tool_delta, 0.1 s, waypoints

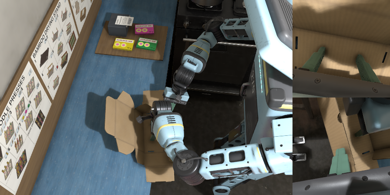R 91 1192 716, -33 86 -39, -94 -35 4, 0. L 13 1231 635, -19 98 0, 1 0 100, 72. Base. Camera 2048, -1 83 56, 100 1 0

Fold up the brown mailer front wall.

R496516510505501501500 L494496512501500500501 B500500500
